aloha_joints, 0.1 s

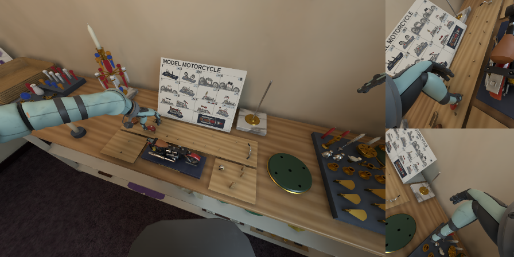R joints -18 90 57 114 124 -101 52, 377 -456 1149, 0 0 -100, 100 0 0, 81, tips 13 -10 103, 18 89 104, 3 90 105. L joints 77 61 -81 94 100 -44 8, 547 165 884, -3 2 -100, -64 77 3, 43, tips 11 -11 104, 21 -66 106, 4 -67 105. Torso joints 244. Base. Head -2 44. Camera 139 -4 1363, 62 -2 -78, -3 -100 0
[1.336, 1.073, -1.409, 1.637, 1.752, -0.764, 0.147, 0.53, 0.011, -0.011, 0.104, 0.021, -0.066, 0.106, 0.004, -0.067, 0.105, -0.314, 1.574, 0.986, 1.989, 2.156, -1.765, 0.907, 1.00, 0.013, -0.010, 0.103, 0.018, 0.089, 0.104, 0.003, 0.090, 0.105, 0.244, 0.000, 0.000, 0.000, -0.034, 0.769]

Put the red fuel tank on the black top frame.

[1.341, 1.043, -1.458, 1.594, 1.460, -0.721, 0.582, 0.53, 0.012, -0.012, 0.105, 0.021, -0.066, 0.106, 0.004, -0.068, 0.105, -0.314, 1.574, 0.984, 1.989, 2.154, -1.763, 0.906, 1.00, 0.013, -0.010, 0.103, 0.018, 0.089, 0.104, 0.003, 0.090, 0.105, 0.244, 0.000, 0.000, 0.000, -0.033, 0.769]
